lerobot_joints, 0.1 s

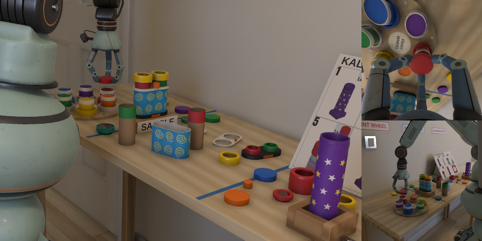R joints -35 33 109 -10 32 56, 367 274 94, 0 0 -100, 97 -23 0, 44, tips 0 -31 145, 25 15 145, -27 15 146. Torso joints 261. Base. Camera -523 -990 451, 66 68 -30, 73 -68 6
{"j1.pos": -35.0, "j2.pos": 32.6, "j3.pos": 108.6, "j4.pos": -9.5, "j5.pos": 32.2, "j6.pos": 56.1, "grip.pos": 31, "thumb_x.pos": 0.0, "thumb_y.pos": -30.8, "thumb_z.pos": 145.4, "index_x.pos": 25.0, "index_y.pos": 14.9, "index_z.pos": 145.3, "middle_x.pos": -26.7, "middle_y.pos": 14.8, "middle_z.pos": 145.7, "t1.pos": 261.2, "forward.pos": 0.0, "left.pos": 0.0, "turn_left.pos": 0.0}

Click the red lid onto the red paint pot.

{"j1.pos": -34.8, "j2.pos": 33.1, "j3.pos": 108.9, "j4.pos": -9.6, "j5.pos": 31.1, "j6.pos": 56.1, "grip.pos": 21, "thumb_x.pos": 0.0, "thumb_y.pos": 1.4, "thumb_z.pos": 129.4, "index_x.pos": -9.9, "index_y.pos": -8.0, "index_z.pos": 121.4, "middle_x.pos": 10.6, "middle_y.pos": -8.7, "middle_z.pos": 119.7, "t1.pos": 261.2, "forward.pos": -0.1, "left.pos": 0.0, "turn_left.pos": 0.0}
